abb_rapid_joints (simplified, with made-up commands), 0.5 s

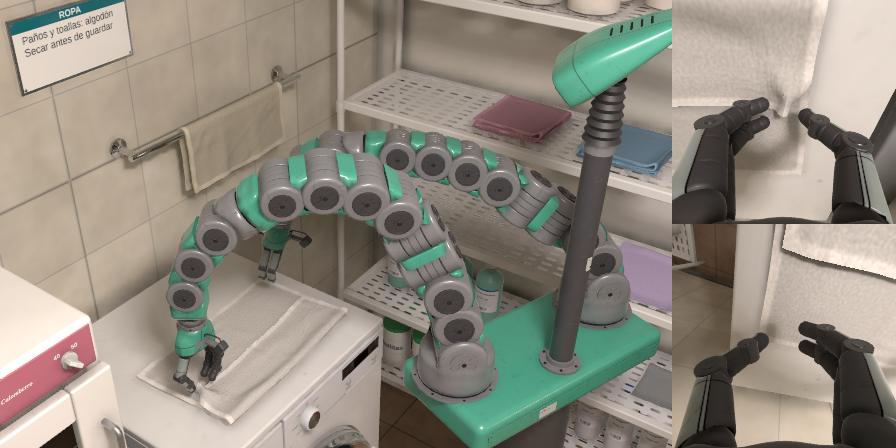R joints -62 19 6 9 -10 25 -80, 530 393 923, 16 10 -98, -68 74 -3, 32, tips 0 -26 145, 12 24 146, -12 24 146. L joints 58 10 5 24 -10 19 -126, 301 695 897, -1 0 -100, -36 93 0, 32, tips 0 25 146, 12 -24 147, -12 -24 147. Camera -899 1138 2051, 71 -46 -53, -55 -84 0
T_ROB_R: MoveAbsJ [-61.9,19.0,5.9,9.0,-10.2,25.4,-79.8], v10, fine, tool0;
T_ROB_R: g_MoveTo 32.4;
T_ROB_R: Set_thumb [0.0,-25.6,145.4];
T_ROB_R: Set_index [11.5,23.9,146.3];
T_ROB_R: Set_middle [-11.5,24.1,146.4];
T_ROB_L: MoveAbsJ [58.1,9.6,4.7,23.7,-10.3,18.8,-125.7], v10, fine, tool0;
T_ROB_L: g_MoveTo 31.9;
T_ROB_L: Set_thumb [0.0,25.0,145.7];
T_ROB_L: Set_index [11.5,-24.2,146.5];
T_ROB_L: Set_middle [-11.5,-23.7,146.7];

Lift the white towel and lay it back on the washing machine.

T_ROB_R: MoveAbsJ [-66.6,21.5,9.4,6.1,-15.0,24.5,-49.3], v150, fine, tool0;
T_ROB_R: g_MoveTo 32.2;
T_ROB_R: Set_thumb [0.0,-25.4,145.3];
T_ROB_R: Set_index [11.5,23.8,146.4];
T_ROB_R: Set_middle [-11.5,24.8,146.7];
T_ROB_L: MoveAbsJ [58.6,10.1,5.0,24.5,-11.0,17.4,-125.8], v60, fine, tool0;
T_ROB_L: g_MoveTo 32.1;
T_ROB_L: Set_thumb [0.0,25.4,145.8];
T_ROB_L: Set_index [11.5,-24.2,147.2];
T_ROB_L: Set_middle [-11.5,-24.0,146.8];
